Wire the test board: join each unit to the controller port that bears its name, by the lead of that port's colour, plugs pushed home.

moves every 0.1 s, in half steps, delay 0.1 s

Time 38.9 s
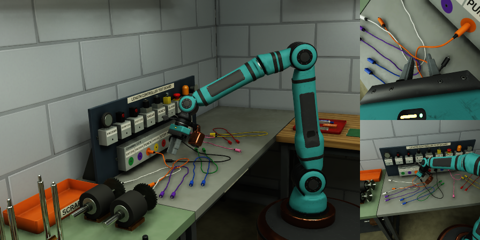C514 R483650685462586467446508583032

R463512345502448504500
R463510345502448504500
R461508345502448504500
R461504345503448506500
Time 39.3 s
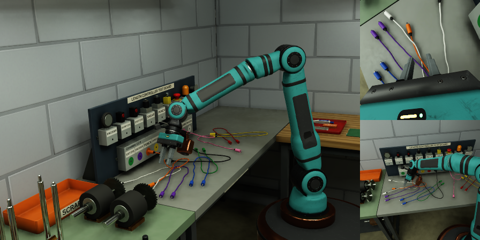C514 R476653659472587459423505563032

R461502345501448506500
R465502349501450506500
R466506355500452504500
R472512372500456504500
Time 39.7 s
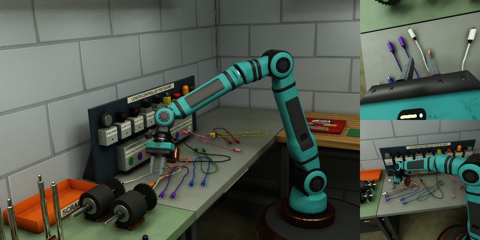C514 R469654632484587453407502537032

R479518400498466504500
R486520433498478504500
R494520466498488502500
R498514486
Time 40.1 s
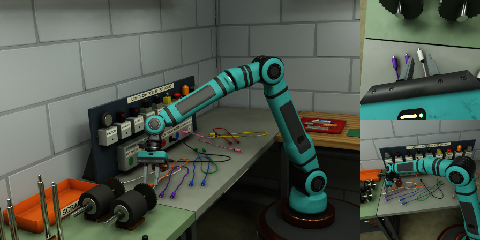C514 R465657616491587451402500518032

hold
hold
hold
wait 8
R502500502500494500500
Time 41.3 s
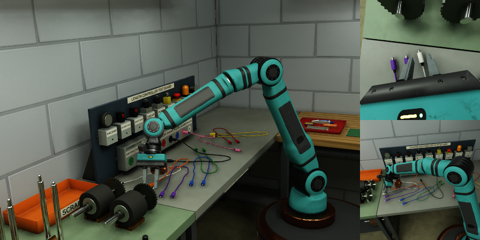C514 R465659615492587451401500517032

R502506502500490500500
R502518502500490500500
R502526500
R504528500
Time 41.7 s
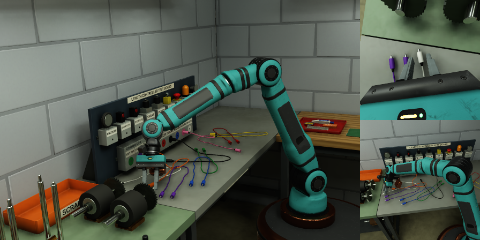C514 R465661615494587450401500512032

R504524500
R502514500
R502506500
hold
